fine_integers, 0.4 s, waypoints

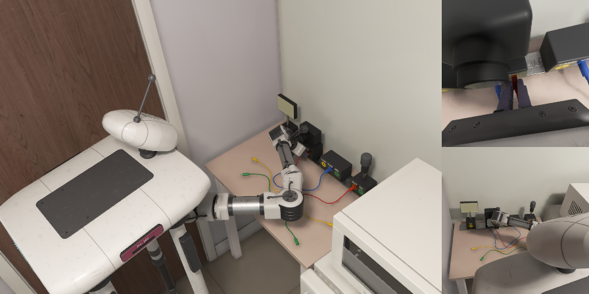R 844 -27 52, 56 -10 -82, -14 -99 2, 10. Base. Camera -216 -918 1378, 43 61 -67, 73 -67 -14
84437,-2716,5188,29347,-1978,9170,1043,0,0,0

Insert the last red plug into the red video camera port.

84545,-2706,5194,29378,-1972,9031,2143,-3,0,0
